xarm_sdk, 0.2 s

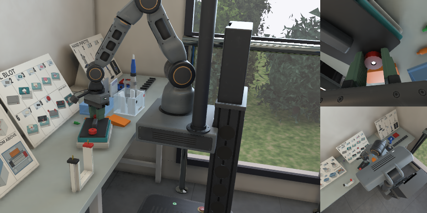R 365 149 72, 0 0 -100, 94 -35 0, 28. Base. Camera -199 1250 605, 24 -90 -37, -96 -27 4
arm.set_servo_cartesian([365.0, 149.4, 72.5, 179.8, -0.1, 69.6])
arm.set_gripper_position(251)
base.move(0.0, 0.0, 0.0)

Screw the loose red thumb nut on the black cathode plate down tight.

arm.set_servo_cartesian([365.0, 149.5, 72.4, 179.8, -0.1, 64.8])
arm.set_gripper_position(161)
base.move(0.1, 0.0, 0.0)
